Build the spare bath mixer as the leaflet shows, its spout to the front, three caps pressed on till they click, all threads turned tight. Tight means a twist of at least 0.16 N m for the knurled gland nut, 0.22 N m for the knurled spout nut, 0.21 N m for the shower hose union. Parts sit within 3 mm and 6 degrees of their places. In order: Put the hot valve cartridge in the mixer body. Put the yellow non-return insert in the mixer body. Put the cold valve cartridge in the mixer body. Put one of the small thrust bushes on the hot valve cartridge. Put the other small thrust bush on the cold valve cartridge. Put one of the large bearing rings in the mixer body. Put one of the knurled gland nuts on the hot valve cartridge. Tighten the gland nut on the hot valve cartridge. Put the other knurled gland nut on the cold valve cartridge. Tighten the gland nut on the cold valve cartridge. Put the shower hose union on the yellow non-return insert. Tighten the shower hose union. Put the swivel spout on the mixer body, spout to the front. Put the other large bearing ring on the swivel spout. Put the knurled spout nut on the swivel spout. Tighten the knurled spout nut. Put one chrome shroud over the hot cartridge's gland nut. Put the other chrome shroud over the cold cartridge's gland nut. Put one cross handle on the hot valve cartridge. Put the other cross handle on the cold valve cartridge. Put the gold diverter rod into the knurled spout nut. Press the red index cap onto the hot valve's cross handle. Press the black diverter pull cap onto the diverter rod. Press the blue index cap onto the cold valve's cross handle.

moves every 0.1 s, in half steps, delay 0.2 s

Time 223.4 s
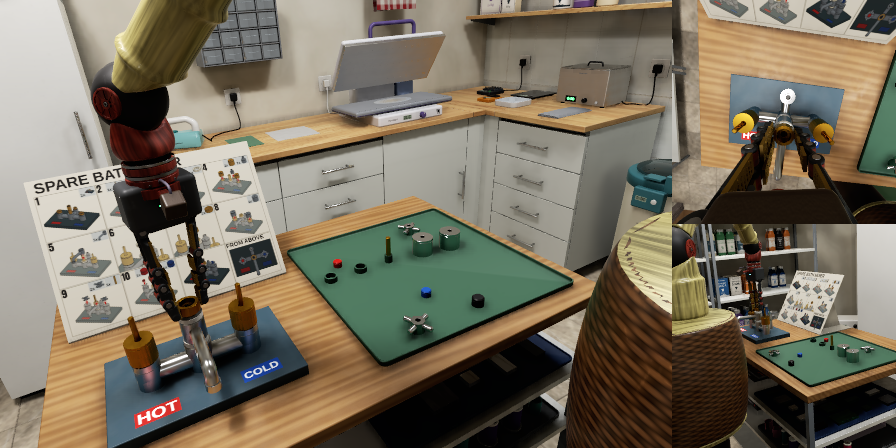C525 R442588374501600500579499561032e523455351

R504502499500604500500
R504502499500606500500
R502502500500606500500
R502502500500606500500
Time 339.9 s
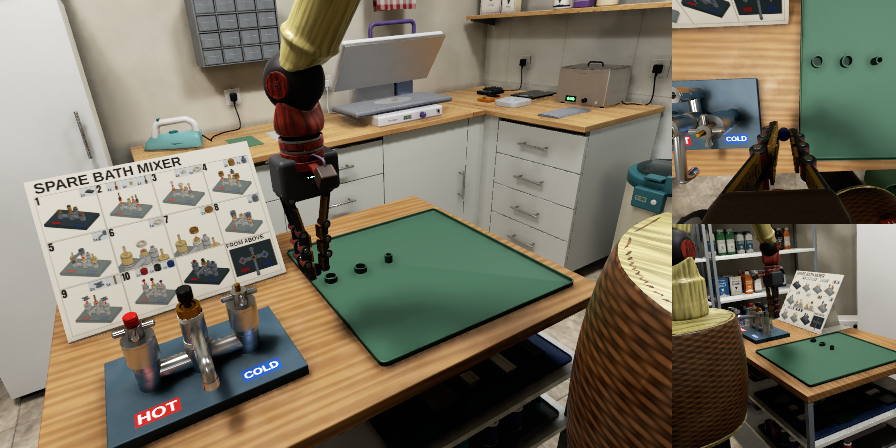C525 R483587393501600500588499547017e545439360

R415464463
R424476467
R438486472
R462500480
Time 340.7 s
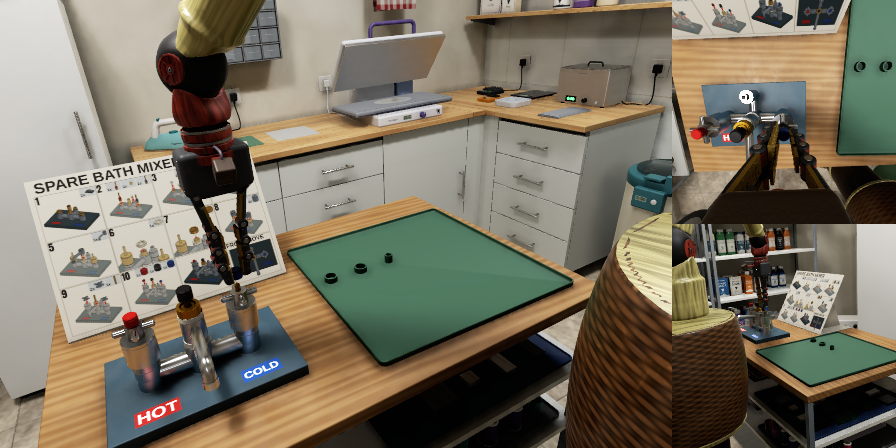C525 R459582383501600500588499547017e534444354

hold
hold
R501498498
R501500498
hold
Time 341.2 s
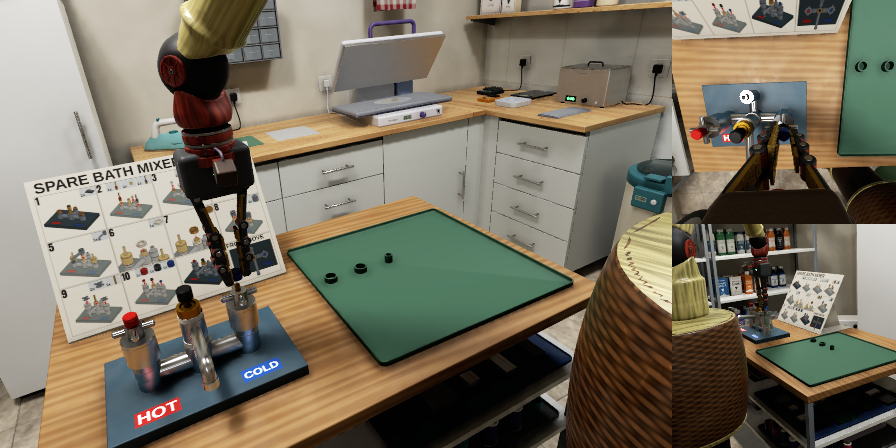C525 R459582383501600500588500547017e534444354

R504500499
R504502499
R504504499
R504504499
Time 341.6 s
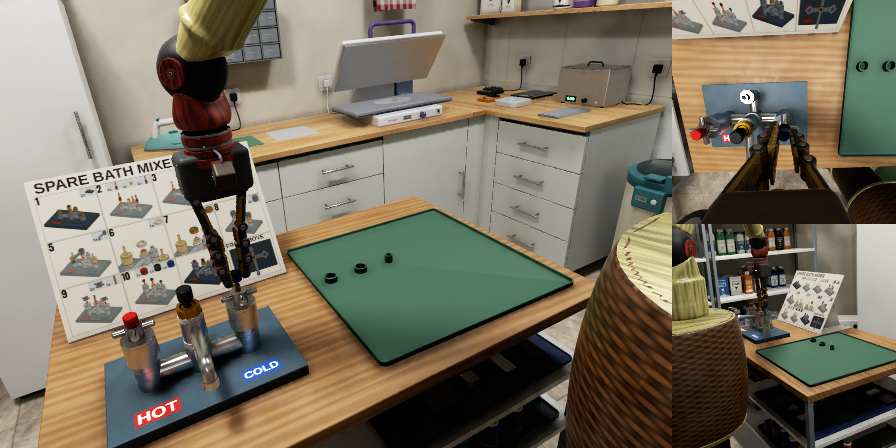C525 R459583383501600500588500547017e534444354

hold
R504500499
R504500499
R504504499
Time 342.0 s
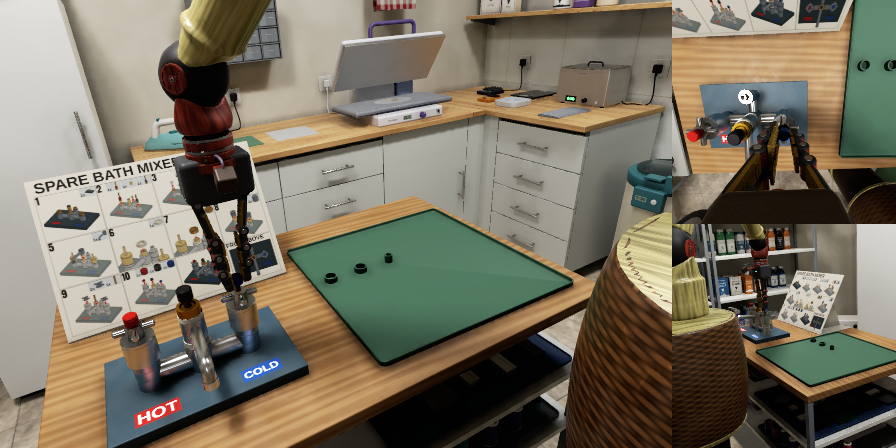C525 R459584383501600500588500547017e533445354

R502506500
R502506500
R502504500
R504502499
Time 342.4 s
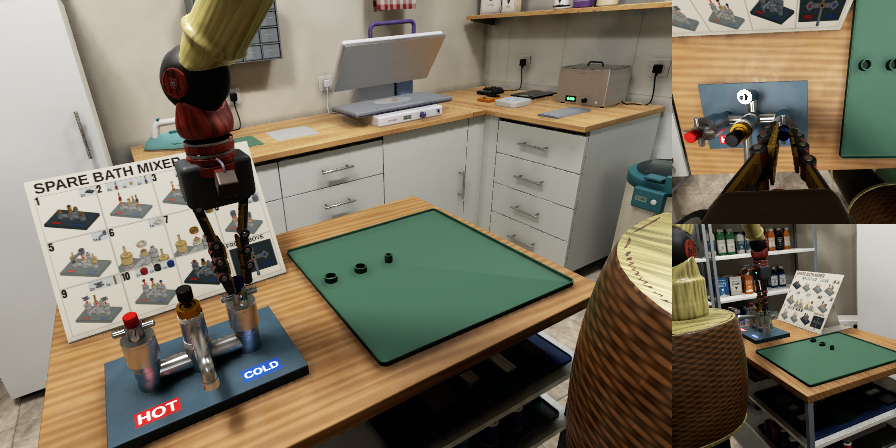C525 R459586383501600500588499547017e533446355

R504500499
hold
hold
R504502499
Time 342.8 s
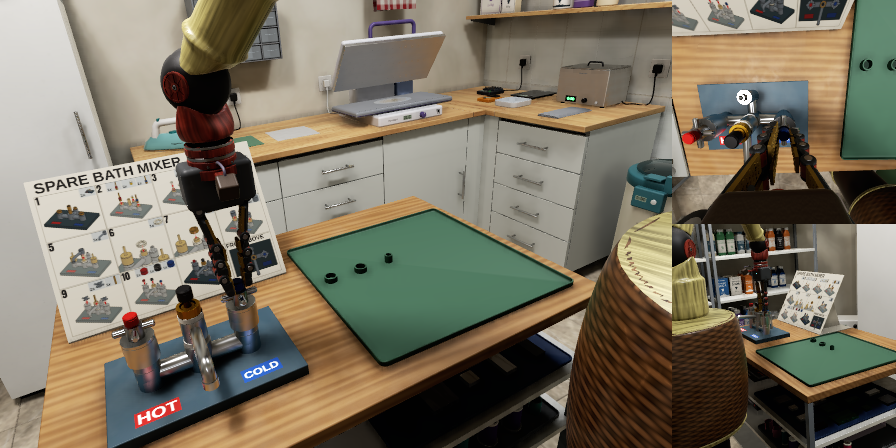C525 R459586383501600500588500547017e532446355

R504506499
R504510499
R504512499
R504512499
R504514499
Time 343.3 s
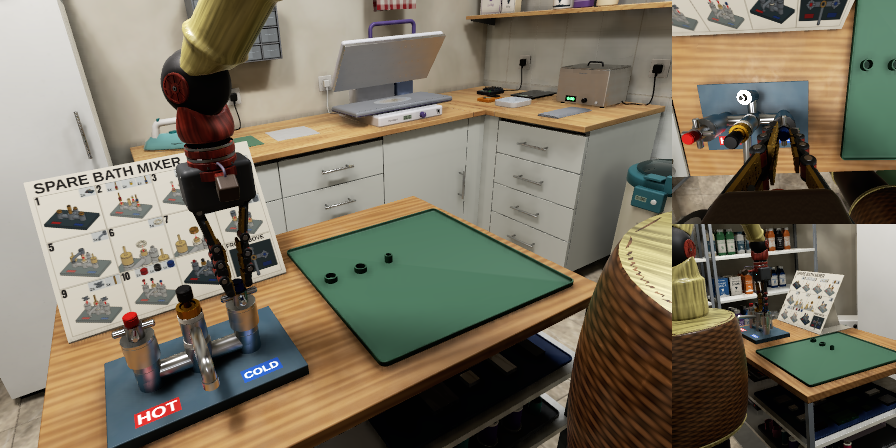C525 R459587383500600500588500547017e532447355

hold
R503512497
R505504497
R505496497
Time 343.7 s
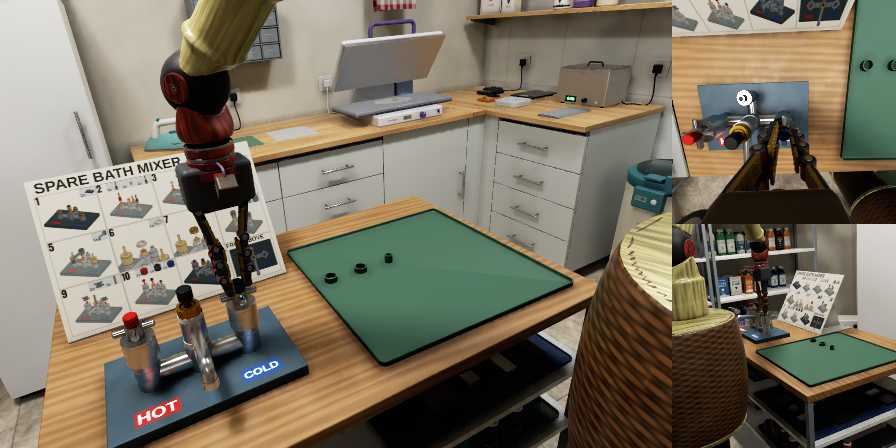C525 R459587383501600500588499547017e532447355

R506492499
R506490499
hold
hold
